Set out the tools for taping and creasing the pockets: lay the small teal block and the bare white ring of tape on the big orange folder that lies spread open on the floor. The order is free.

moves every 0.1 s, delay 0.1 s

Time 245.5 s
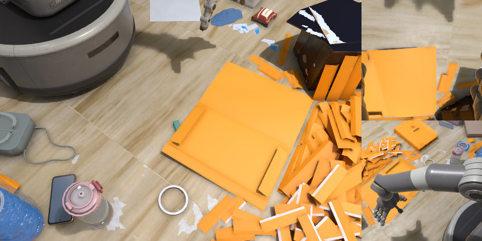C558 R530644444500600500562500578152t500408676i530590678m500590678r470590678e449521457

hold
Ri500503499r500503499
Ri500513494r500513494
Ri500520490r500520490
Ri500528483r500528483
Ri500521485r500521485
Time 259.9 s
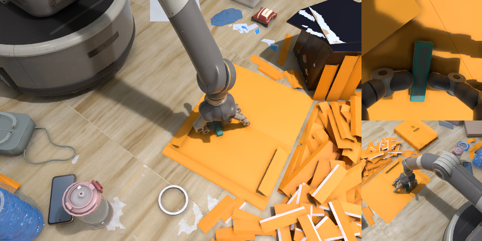C558 R529707370512599505592487536017t500477657i530595676m500516659r470598675e467569413

hold
hold
hold
hold
hold
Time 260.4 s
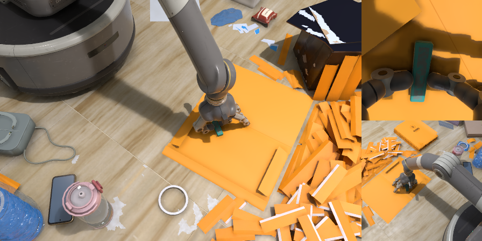C558 R529707370512599505592487536017t500477657i530595676m500516659r470598675e467569413

hold
hold
hold
hold
hold
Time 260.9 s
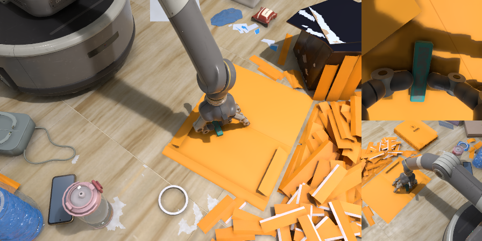C558 R529707370512599505592487536017t500477657i530595676m500516659r470598675e467569413

hold
hold
hold
hold
hold
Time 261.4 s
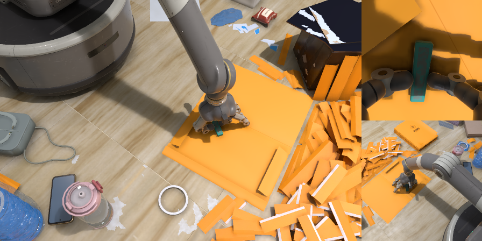C558 R529707370512599505592487536017t500477657i530595676m500516659r470598675e467569413

hold
hold
Rm500492497
Rt500503499i500507496m500496498r500506496
Rt500499500i500517491m500504500r500518488
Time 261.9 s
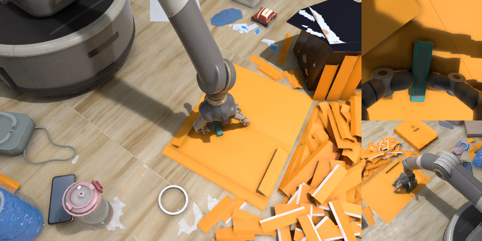C558 R529707370512599505592487536016t500477657i530595676m500516659r470598675e467569413

Rt500496501i500528482m500509501r500520487
Rt500495501i500523483m500509501r500519487
Rt500496500i500511491m500506500r500511491
Ri500505495m500502500r500506495
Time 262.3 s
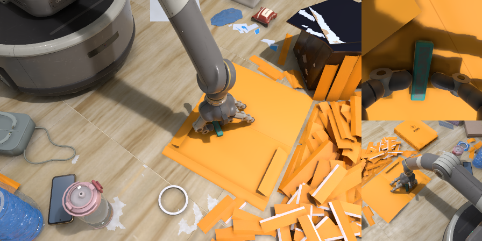C558 R529707370512599505592488536028t500473658i530622660m500525660r470621660e467569413

Rt500499500i500502498r500502498
R500499500r500504496
R500493500r500503497
R499484499r500503497
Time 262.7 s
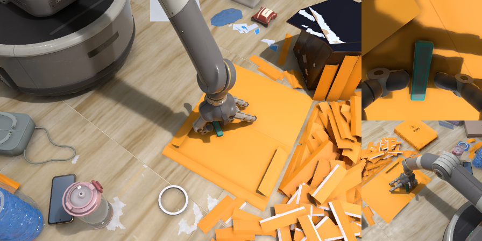C558 R529707371511599505592488536031t500472658i530624657m500526660r470622659e467568413

R494473491500501501500r500504496e496482505
R487467482500503501500
R479474471500503501500
R472486461500503502500
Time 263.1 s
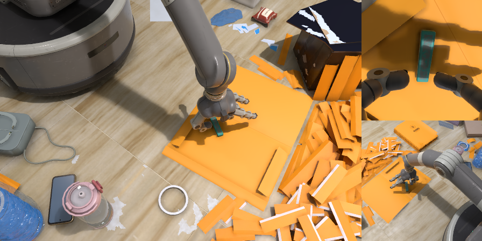C558 R525695365511599504593488534031t500472658i530624657m500526660r470622659e463560412

R469495458500503502500
R470498456500503501500
R469501456500502501500
R469501457499502501500
